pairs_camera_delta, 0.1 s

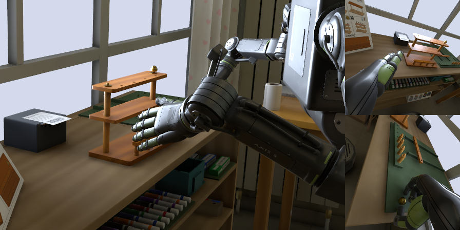R 151 -35 1983, -5 97 25, -74 13 -66, 16, tips 17 25 106, 17 69 108, 6 44 74, -10 40 66, -21 39 59. L 32 33 1091, 32 38 87, 92 8 -37, 30, tips 56 -104 74, 27 -144 97, 4 -154 102, -18 -145 98, -40 -123 85. Base. Camera 469, 6 -96 -26

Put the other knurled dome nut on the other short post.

R: position x=+0 y=+1 z=+0 rotation rx=+0.1 ry=+0.0 rz=+0.1 grip=-1 thumb thumb_x=+0 thumb_y=+2 thumb_z=+0 index index_x=+0 index_y=-2 index_z=+0 middle middle_x=+0 middle_y=+0 middle_z=+0 ring ring_x=+0 ring_y=+0 ring_z=+0 little little_x=+0 little_y=+0 little_z=+1 | L: position x=+0 y=+0 z=+0 rotation rx=+0.1 ry=+0.0 rz=-0.1 grip=-1 thumb thumb_x=+0 thumb_y=+0 thumb_z=+1 index index_x=+0 index_y=+0 index_z=+0 ring ring_x=+0 ring_y=+0 ring_z=+0 little little_x=+0 little_y=+0 little_z=-1 | base forward=+0 left=+0 turn_left=+0.0
